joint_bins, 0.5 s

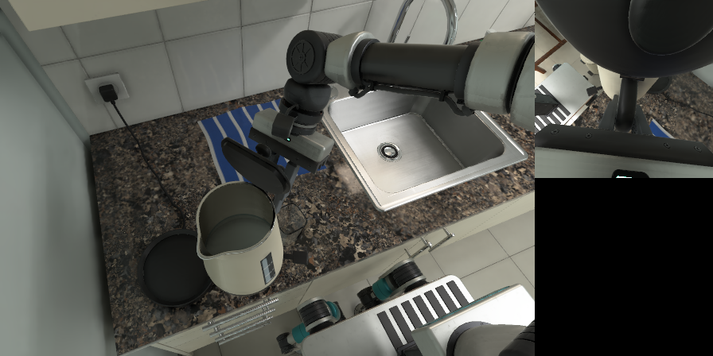R joints 79 23 13 93 22 73 -108, 301 -393 1138, 36 27 -89, 56 -83 -3, 24. Torso joints 246. Camera 416 -145 1670, -22 -48 -85, -93 36 3

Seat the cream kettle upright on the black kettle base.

99 158 128 117 131 74 187 0 128
